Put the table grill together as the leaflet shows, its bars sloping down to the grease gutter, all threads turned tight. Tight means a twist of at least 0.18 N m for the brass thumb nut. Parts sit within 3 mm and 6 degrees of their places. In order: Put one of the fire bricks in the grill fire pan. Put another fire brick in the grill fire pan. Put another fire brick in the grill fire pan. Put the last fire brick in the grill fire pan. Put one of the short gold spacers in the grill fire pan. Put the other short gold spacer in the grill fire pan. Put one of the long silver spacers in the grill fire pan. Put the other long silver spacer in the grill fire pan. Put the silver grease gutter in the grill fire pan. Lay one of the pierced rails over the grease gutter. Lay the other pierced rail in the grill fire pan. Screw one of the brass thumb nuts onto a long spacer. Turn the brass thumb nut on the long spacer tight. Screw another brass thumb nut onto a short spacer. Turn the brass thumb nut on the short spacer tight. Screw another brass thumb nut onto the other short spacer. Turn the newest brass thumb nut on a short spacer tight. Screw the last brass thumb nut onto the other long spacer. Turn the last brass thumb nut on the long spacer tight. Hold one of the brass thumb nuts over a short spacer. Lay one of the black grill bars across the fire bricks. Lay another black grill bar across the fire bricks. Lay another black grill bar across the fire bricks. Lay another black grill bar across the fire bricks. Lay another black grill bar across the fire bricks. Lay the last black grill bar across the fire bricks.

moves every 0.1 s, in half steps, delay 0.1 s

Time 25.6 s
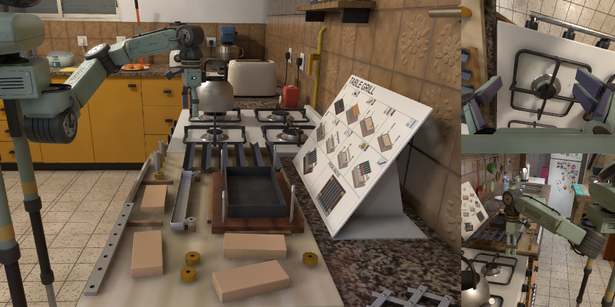C520 R471574562500600500475500597120e390535595

hold
B500499500
B499495500
B499489500
B498482500
B497477500
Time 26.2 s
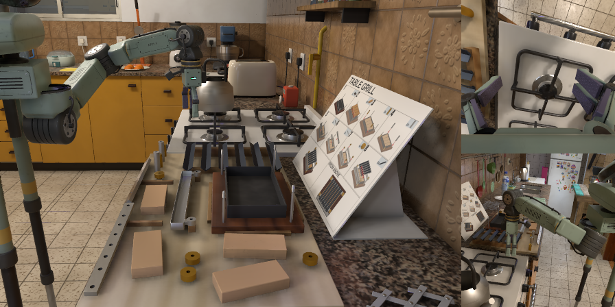C520 R471573560500600500475500597120e390535591

B497472500
B496468500
B496464500
B495460500
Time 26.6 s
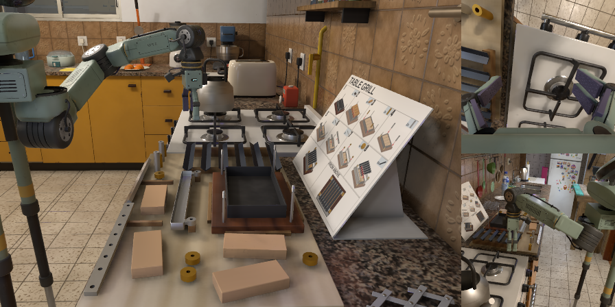C520 R473574548500600500475500597120e392535579

B496458500
B495457500
B495456500
B495455500
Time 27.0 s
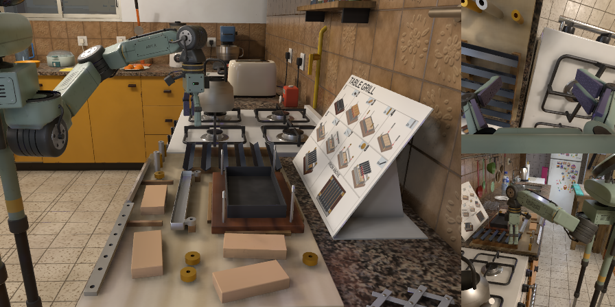C520 R475574531500600500475500597120e394535561

B495455500
B495457500
B495459500
B495462500
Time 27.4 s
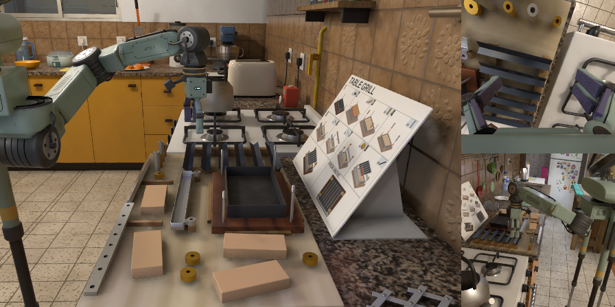C520 R478573512500600500475500597120e397535543

B496465500
B497470500
B497473500
B497478500
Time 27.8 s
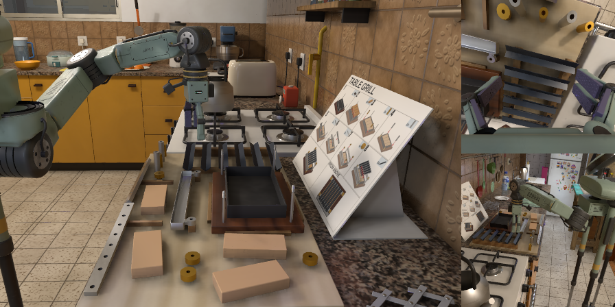C520 R480574499500600500475500597120e399535530

B498484500
B499491500
hold
hold
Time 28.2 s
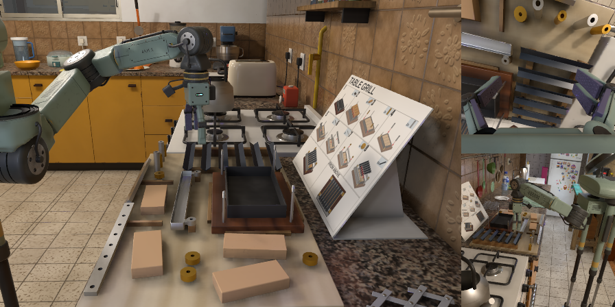C520 R480574493500600500475500597120e399535526

hold
R503482490500500500460
R508466472500500500460
R515460438500500500460
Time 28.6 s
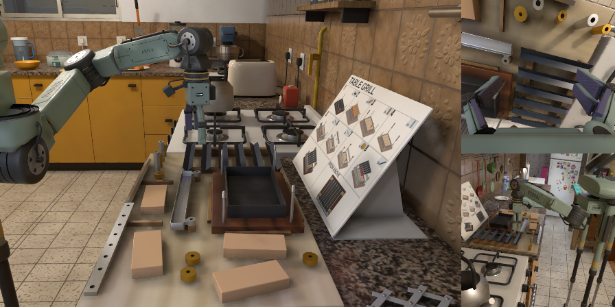C520 R481571492500600500475500597118e401534525

R523470406500498500460e551464468
R531482381500498500460e579482467
R533492373500498500467e590496466
R532502370
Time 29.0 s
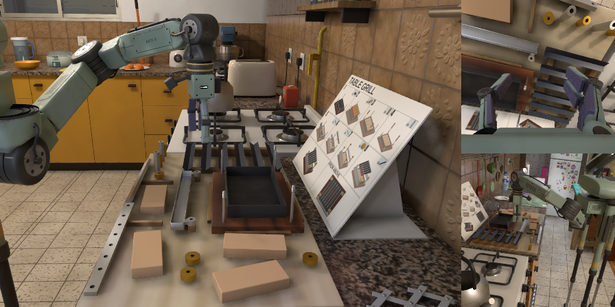C520 R485566472500600501474499596085e415530518

R532506370500498500500e598504452
R532506370e597506445
R532506370498498499500e589496434
R532506370498498499500e591506426
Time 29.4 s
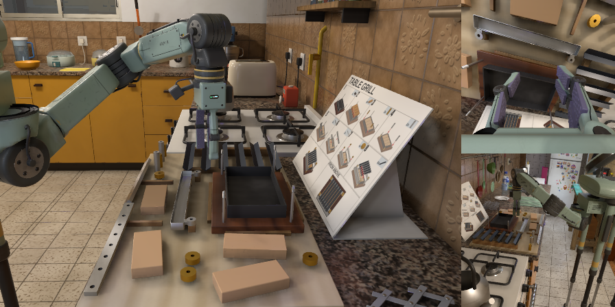C520 R492567445500600501473499596066e434529506

R533506368498498499500e592512420
R533508368
R532506370498498499500
R532506370e559492396
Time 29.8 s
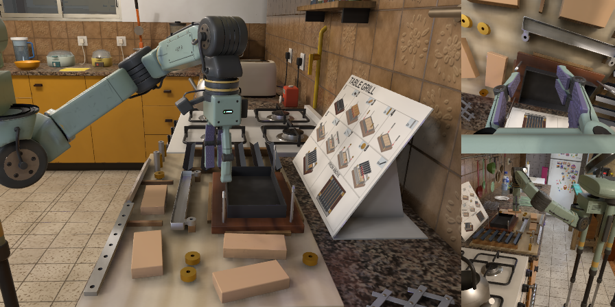C520 R498568419499600501471499596066e452530488

R535508369498498499500e553494390
R534512371499498497500e548500387
R531518372499498497500e544510386
R530532383499498497500e536518393
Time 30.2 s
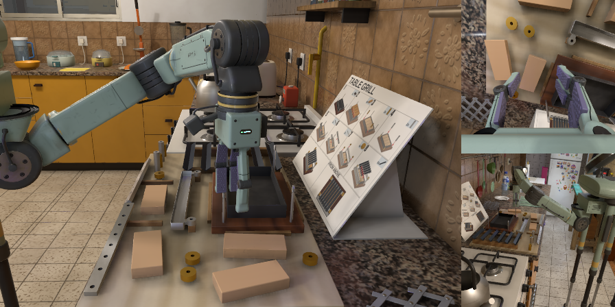C520 R505570392499600501470499595066e462530464

R527544397e529524407
R519550433
R511546467
R506528492
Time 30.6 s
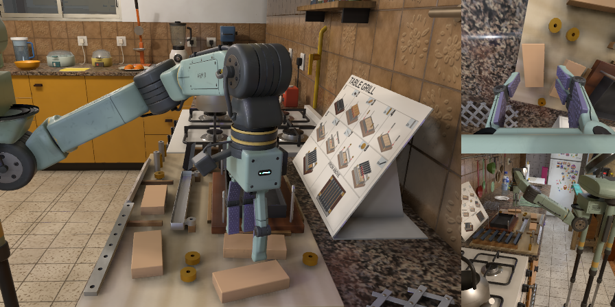C520 R509578374500600501469499595066e466535451

R504512497
hold
hold
R501516503
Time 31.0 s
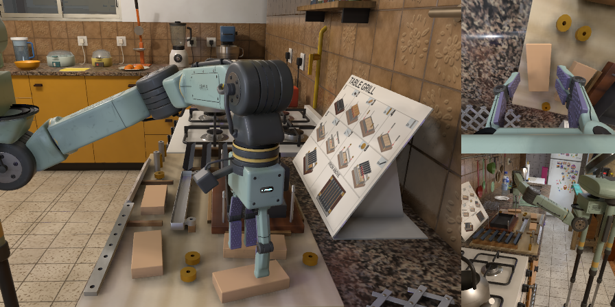C520 R510581373500600500469500595066e467536451

R501532503
R501540503
R500536500
R500534500e504510505
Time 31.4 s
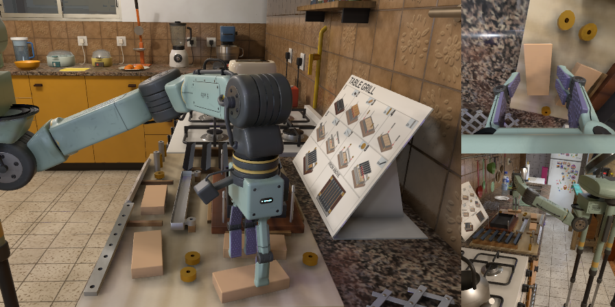C520 R510587373500600500469500595066e468539453

R500530500499500502474e504506502
R500518500e502504501
R498506499500500500500
hold
